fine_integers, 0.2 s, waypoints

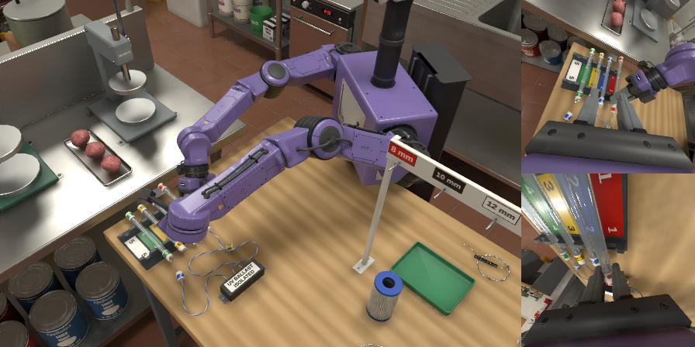R 604 200 57, 6 57 -82, -77 -50 -40, 18. L 658 282 190, 20 -69 -70, -77 -55 32, 34. Base. Camera 569 993 1015, -12 -69 -71, -98 18 -2
60355,20028,5651,-23004,11068,2755,1793,65810,28187,18989,22423,-9774,6570,3436,0,0,0

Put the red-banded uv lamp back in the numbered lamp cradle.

60307,20152,5441,-22993,11061,2723,9,65784,28156,19018,22397,-9799,6567,3436,-1,0,-5
